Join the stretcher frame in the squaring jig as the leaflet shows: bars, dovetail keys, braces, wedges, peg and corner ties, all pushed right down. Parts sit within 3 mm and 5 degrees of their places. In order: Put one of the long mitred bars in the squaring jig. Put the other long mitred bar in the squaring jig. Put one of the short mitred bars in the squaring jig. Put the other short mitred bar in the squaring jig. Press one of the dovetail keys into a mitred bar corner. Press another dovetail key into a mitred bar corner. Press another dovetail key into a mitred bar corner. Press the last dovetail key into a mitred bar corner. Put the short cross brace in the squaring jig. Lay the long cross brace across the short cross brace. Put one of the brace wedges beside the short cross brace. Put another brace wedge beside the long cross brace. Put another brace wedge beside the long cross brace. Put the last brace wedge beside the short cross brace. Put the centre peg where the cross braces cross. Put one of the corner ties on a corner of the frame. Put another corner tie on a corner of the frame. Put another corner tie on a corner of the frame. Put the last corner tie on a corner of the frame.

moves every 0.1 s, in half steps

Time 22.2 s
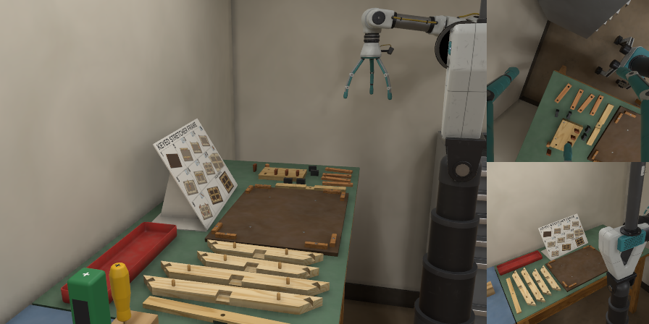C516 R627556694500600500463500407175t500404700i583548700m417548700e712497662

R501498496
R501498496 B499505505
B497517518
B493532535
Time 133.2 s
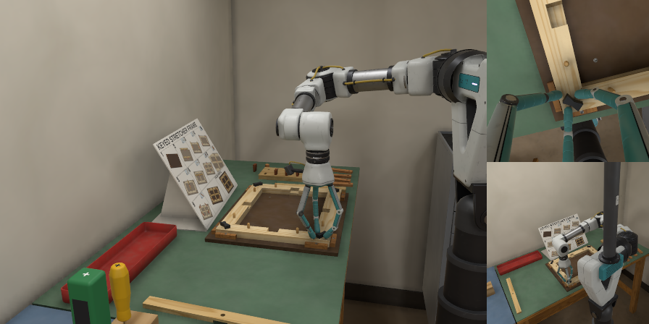C516 R551625523504600502587496549026t500482700i517510700m483510700e567534606

Ri498499500m501499499
hold
hold
R502484496t500498500
R502466500t500496500i502501500m498501500
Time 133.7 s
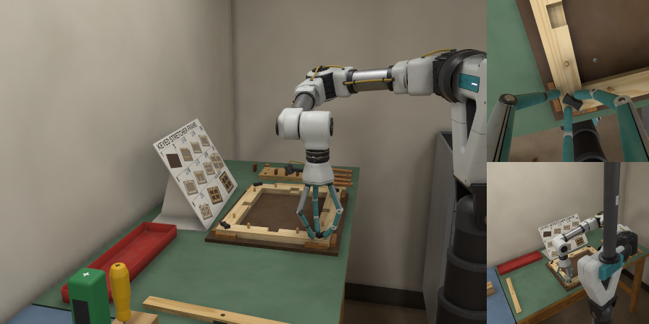C516 R551624523504600502587496549026t500479701i515509700m484509699e567534606

R502444516500502502500t500493499i507504499m493504500
R503434539498508504500t500490499i512507500m489506500
R505448575497514506500t500492499m490505500
R507470608495520507500m494503500
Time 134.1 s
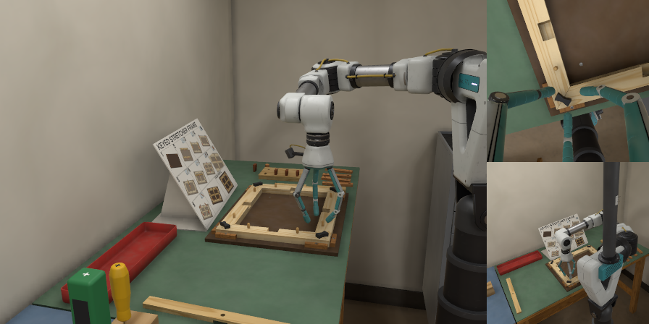C516 R551616529502600501589498546048t500469700i526515700m474515699e572529613

R506490628495522511500
R505496636495524511500e640486608
R508498634496524514500
R506498634499524512500i501500500
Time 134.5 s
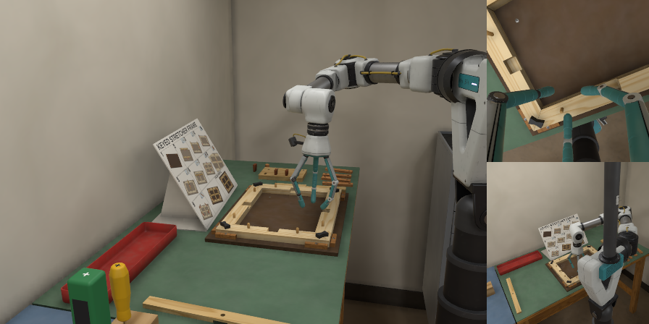C516 R551614554494600497595506532051t500468699i527516700m472516699e594527631

R506498632498524514500
R506498632499526512500
R506498632498526514500
R506498634498526514500
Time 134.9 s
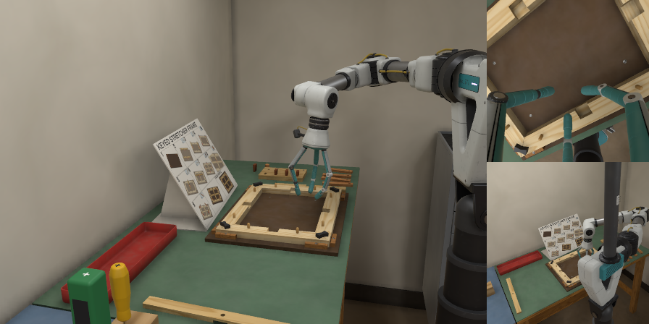C516 R551614574487599497597513519052t500468699i528516700m472516699e619527641

R506498634498524514500
R506498632500524514500
R506498632500524514500
R506498632500524514500
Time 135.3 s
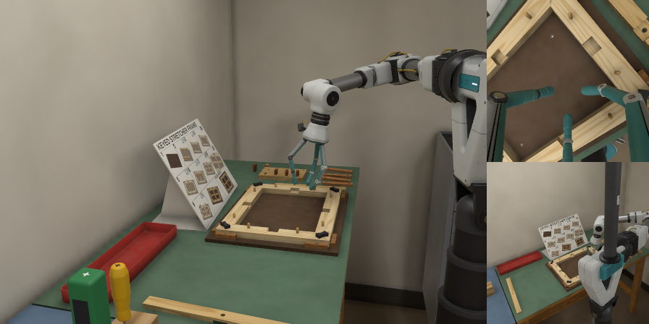C516 R552615600478598499597522504052t500468699i528516700m472516699e640526644

R506498632500524514500
R506498632502526514500
R506498632502526514500
R506498632504526515500
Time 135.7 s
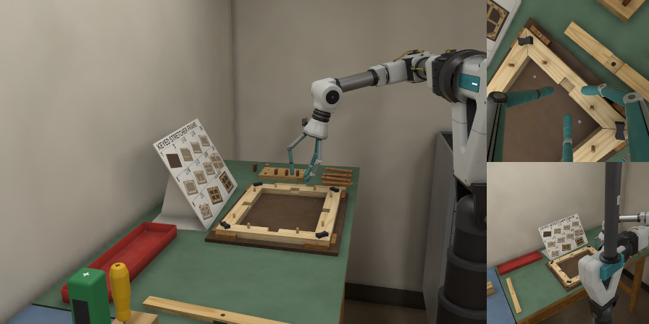C516 R552615623470595503595530489052t500468699i528516700m472516699e655525643

R506498628504524513500
R505502620504522513500
R504516595503518510500
R504532567503512508500
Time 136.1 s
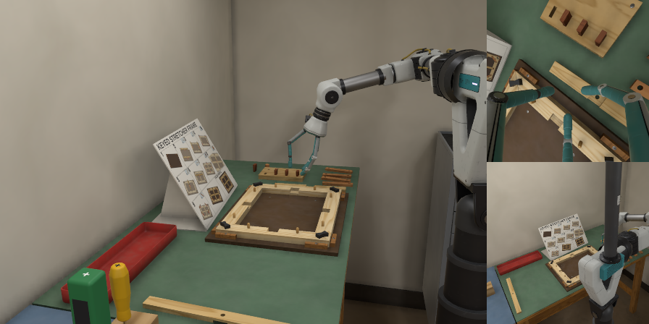C516 R552615641465594508591535479052t500468699i528516700m472516699e663524642

R504542535501508504500
R502542512
R500528500
hold
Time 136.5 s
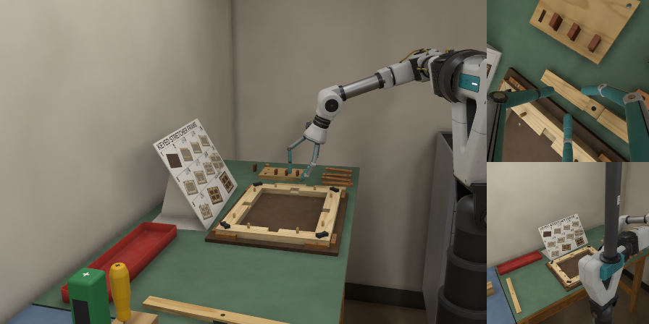C516 R552623646464593509590537476052t500468699i528516700m472516699e662524642

hold
hold
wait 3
R501496494
hold
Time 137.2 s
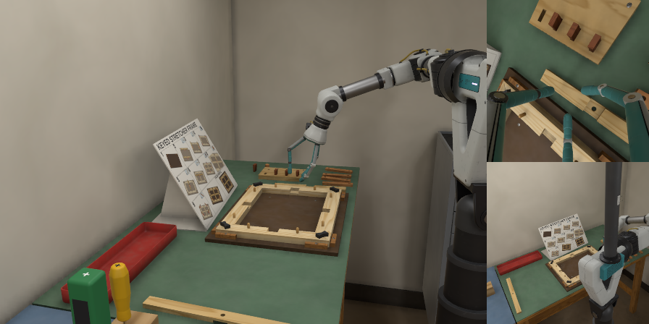C516 R552623646464593509590537476052t500468699i528516700m472516699e662524642

hold
hold
hold
R502508498
R502520498
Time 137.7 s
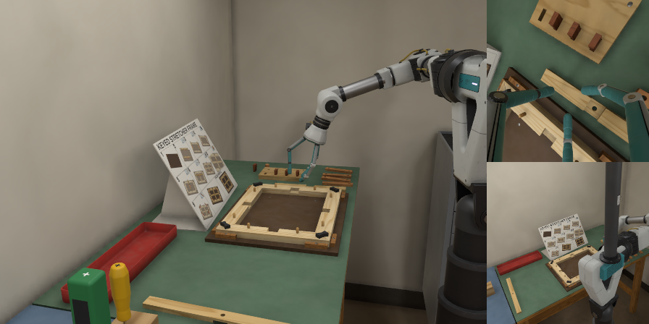C516 R552624646464593509590537476052t500468699i528516700m472516699e662524642

R502532498
R500536498
R502534498
R502530498
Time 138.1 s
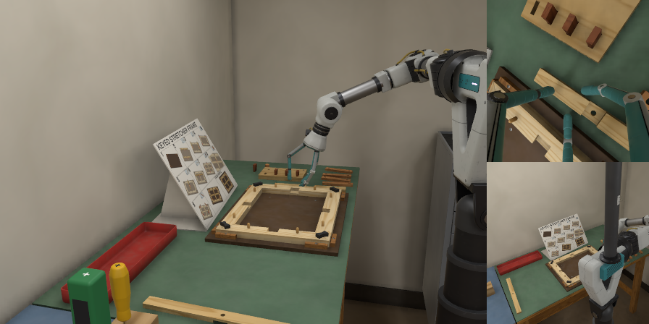C516 R552629646464593509590537476052t500468699i528516700m472516699e659524643

R502522498
R502514496
hold
R502504496500498500500i500501500
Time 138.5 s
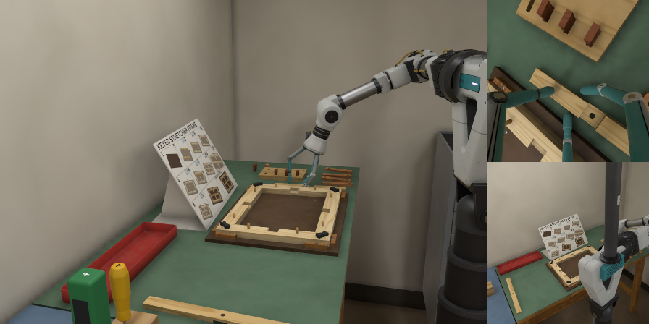C516 R552632646464593510590537476051t500468699i528515699m472515699e658525643

Ri500502500
Rt500505500i495499500m504498500
Rt500511500i490496500m509496500
Rt500511500m510496500
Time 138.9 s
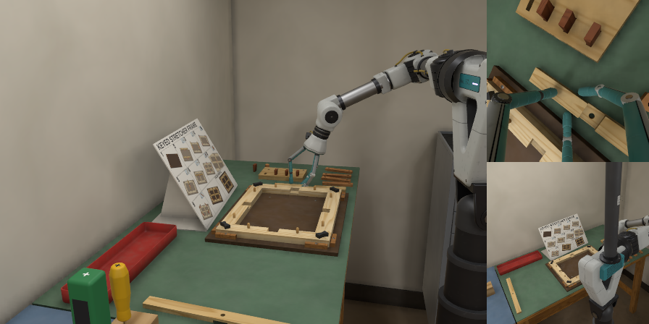C516 R552632646464593509590537477042t500473699i524513699m476513699e658525643

R500500496t500510500i491496500m510496500
Rt500502499i497499499m503499499
Rt500504498i492497497m508497497
Rt500506497i486494495m513494495
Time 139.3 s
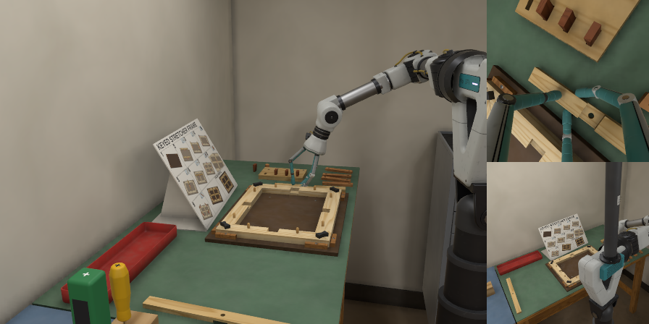C516 R552633646464593509590537477028t500483698i520509698m481509698e658525643

Rt500507498
hold
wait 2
R502494496
R502490496
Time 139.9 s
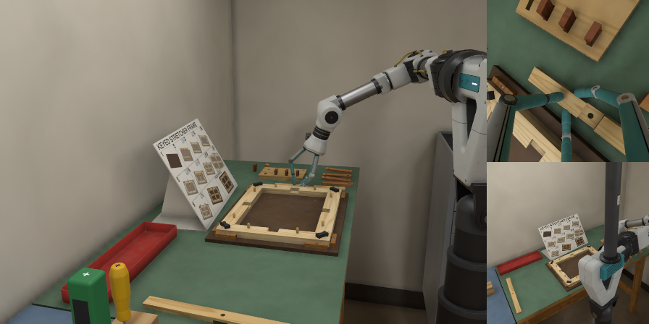C516 R552633646464593509590537477024t500486697i519508698m481508698e658525643

R502484496
R500474496
R500462498
R502444498
